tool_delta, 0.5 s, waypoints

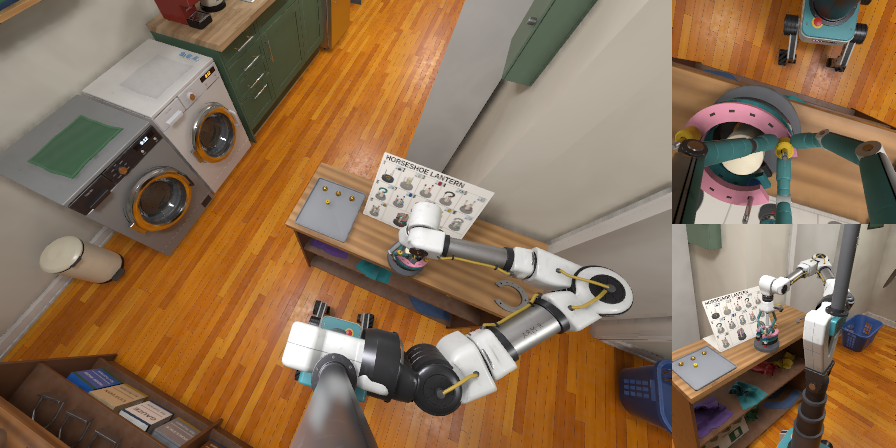R 240 891 290, 0 100 0, -79 0 61, 14, tips 0 -13 199, 12 7 199, -12 6 199. Base. Camera 1014, 0 91 42, 100 0 0

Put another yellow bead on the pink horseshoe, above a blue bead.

R499503471500500500508t500496500i503502500m497502500
